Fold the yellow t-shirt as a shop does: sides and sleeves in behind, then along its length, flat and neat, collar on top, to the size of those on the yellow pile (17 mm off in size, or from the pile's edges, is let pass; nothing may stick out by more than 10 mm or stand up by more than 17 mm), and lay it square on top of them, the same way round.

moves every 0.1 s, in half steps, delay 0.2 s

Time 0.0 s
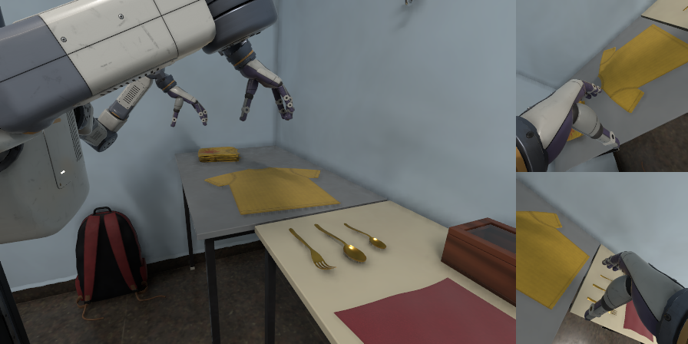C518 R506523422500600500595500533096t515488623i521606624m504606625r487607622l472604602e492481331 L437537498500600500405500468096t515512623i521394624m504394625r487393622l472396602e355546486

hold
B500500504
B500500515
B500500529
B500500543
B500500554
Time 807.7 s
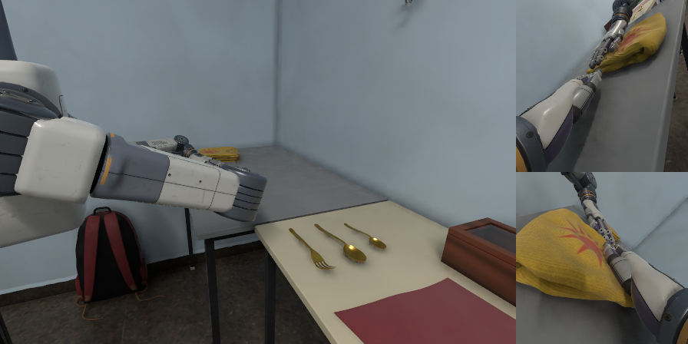C518 R473604486492590544485456588028t551605574i527643598m504653603r482644597l460623585e492553365 L446603527533593483417537543028t555396574i526358600m504347602r482355598l460377585e366560483

R508464489494508501500t503500500 L503468500503504502500
R511462486494508501500t502500500 L505464496503504502500
R512464481494508498500 L508462493503504502500
R513466477494508498500 L509464492504504505500
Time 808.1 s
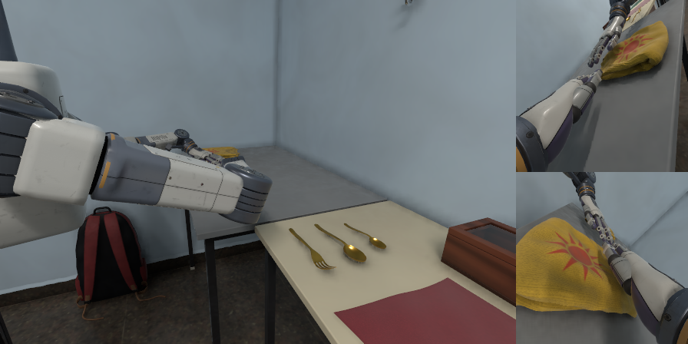C518 R474597484494591541490459591029t555604574i527644596m504653602r482644597l460623585e494553363 L446597527530594484417534545028t555396574i526359600m504347602r482355598l460377585e365558484

R514464475494508501500 L510464490504504505500
R519466472494508501500 L511464488503504502500
R520468470493508500500 L512466487503504502500
R521468466493508500500 L515466484503504502500
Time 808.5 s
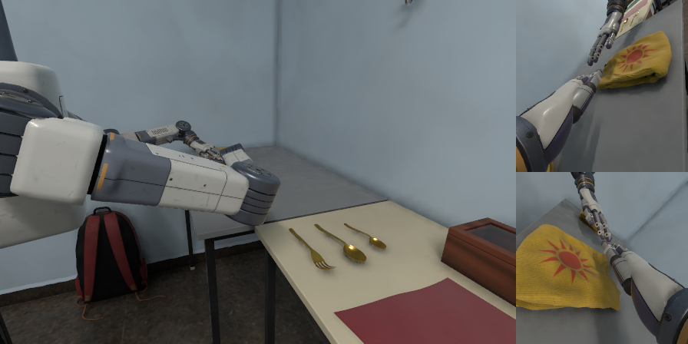C518 R478588479498593537496463593030t556604574i527644596m504653602r482644597l460623585e499550357 L448588525527595486418530549028t555396574i526359600m504347602r482355598l460377585e365554486

R522470464493508500500 L519468482502504504500
R523472463494508501500 L519470482502504504500
R525476461494508501500 L519472482503504502500
R525478461496506499500 L517476480503504502500
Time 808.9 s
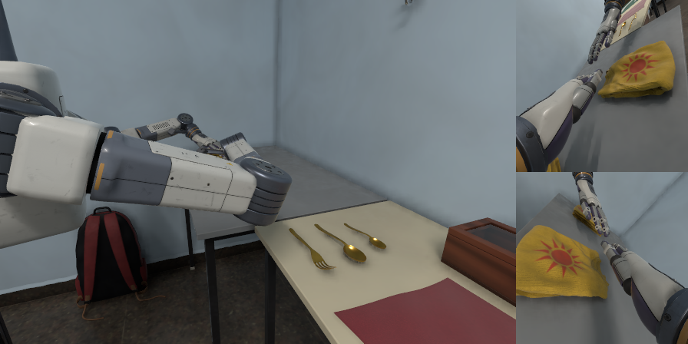C518 R482582471500595533502467595030t556604574i527644596m504653602r482644597l460623585e503547352 L452581522524596488419527552028t555396574i526359600m504347602r482355598l460377585e366552487

R522478464496506499500 L517478480502504504500
R521482466494506501500 L519480482503504502500
R521486468494504501500 L518484483
R517490475496502499500 L512490487502502501500
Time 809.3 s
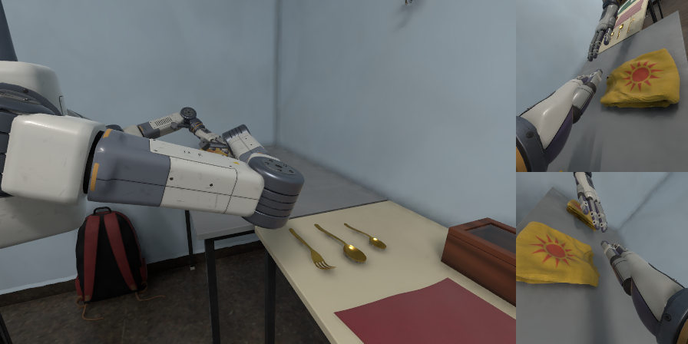C518 R487577463502595530507470595030t556604574i527644596m504653602r482644597l460623585e507545345 L455576518521597489420524555028t555396574i526359600m504347602r482355598l460377585e368551487

R507494488498502499500 L505494494
hold
hold
hold
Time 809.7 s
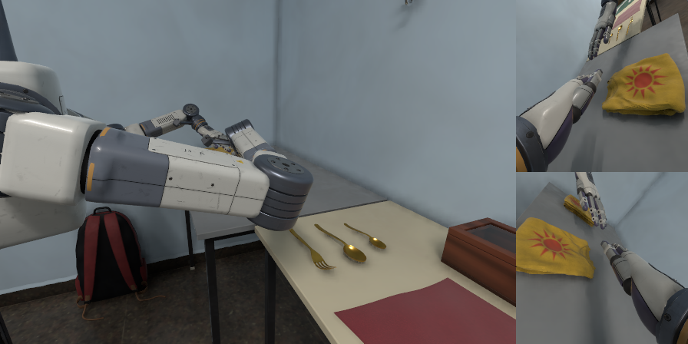C518 R490575459503596528508472596030t556604574i527644596m504653602r482644597l460623585e508544342 L458574515520597490420522556028t555396574i526359600m504347602r482355598l460377585e369551487

R482508504502496501500 L493506502498498499500
R463518509504494501500 L484512505498496499500
R449528511506492499500 L478518509497494498500e471504498
R445532513507490500500 L477520510498494496500
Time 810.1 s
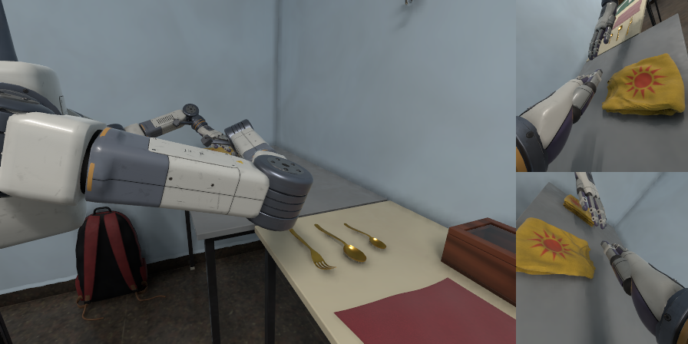C518 R488576459502596528507472596030t556604574i527644596m504653602r482644597l460623585e507546343 L457575516521597490420523555028t555396574i526359600m504347602r482355598l460377585e367552487

R442534514507488500500 L476522509498494496500
R445536513507488500500 L474524508496492495500
R448536513509488502500e483528510 L474526508496492495500
R450536513509488502500e482528507 L474526508496492495500
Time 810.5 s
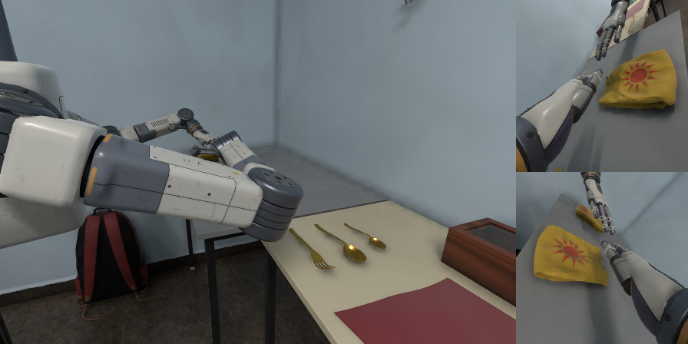C518 R477582462500595532501468595030t556604574i527644596m504653602r482644597l460623585e505551345 L452578517524597489418526551028t555396574i526359600m504347602r482355598l460377585e362553487

R456538512510488500500e482528507 L474528508496490495500
R462536511510488500500e484526505 L474530508496490495500
R470536510509488502500e486522502 L476530509496490495500
R476532509509488502500 L478530506496492495500
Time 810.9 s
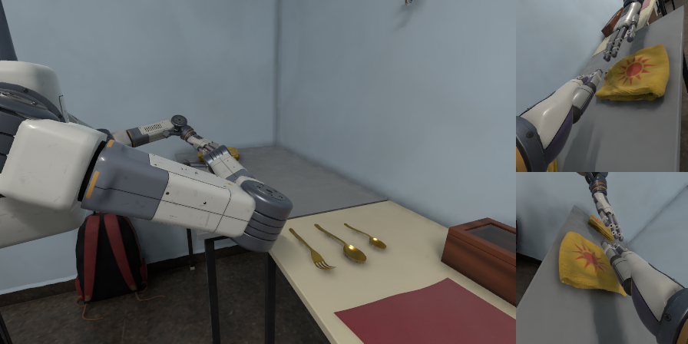C518 R465591465496592539491460591030t556604574i527644596m504653602r482644597l460623585e500559347 L446585519529595488416531544028t555396574i526359600m504347602r482355598l460377585e353556484

R482530507507488500500 L478532506496490495500
R488526506507490500500 L479530504496490495500
R494524505507492500500 L480530503496490495500
R498522503504492501500 L483530502496490495500
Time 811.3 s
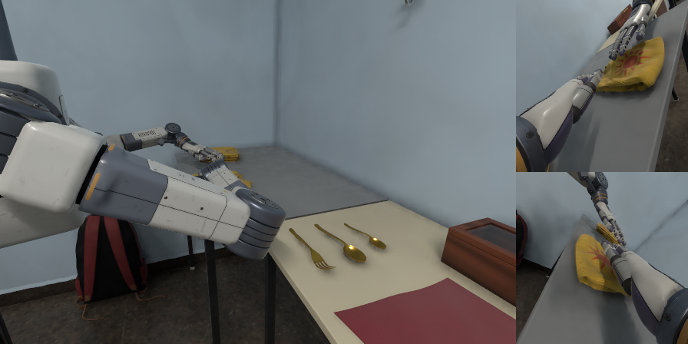C518 R460598467492589544484455588030t556604574i527644596m504653602r482644597l460623585e498561348 L441591521534593488414536537028t555396574i526359600m504347602r482355598l460377585e348558482

R499520502 L485532504496490495500
R500522500 L488530503496492495500
R500524500 L490528500497492498500
R502520501 L491528498497492498500
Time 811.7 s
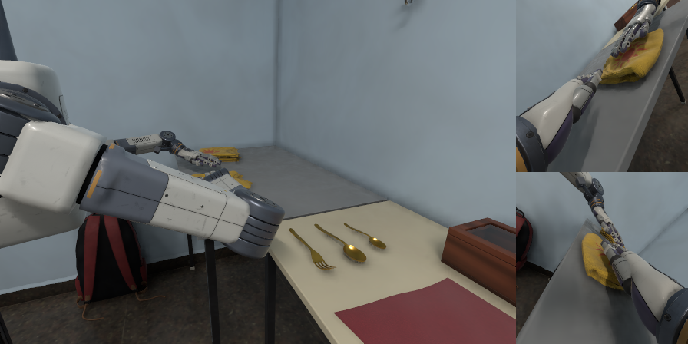C518 R460602468489588546480453586030t556604574i527644596m504653602r482644597l460623585e498561348 L438597521538592488413540531028t555396574i526359600m504347602r482355598l460377585e344561479

R500516500 L494526498
R500514500 L496524499
R500510500 L497522498
R500508500 L497522498
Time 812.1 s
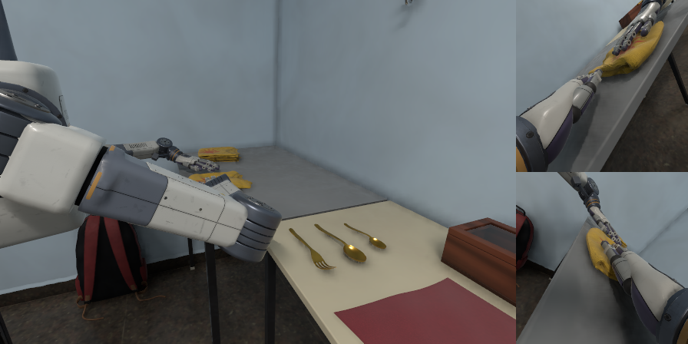C518 R459606468489588546480453586030t556604574i527644596m504653602r482644597l460623585e496563348 L436603521540591488413542525028t555396574i526359600m504347602r482355598l460377585e343564477

R500506500 L498518499
R500506500 L500516497
R500504500500500500500l500499500 L502510494
L504502491i500499498
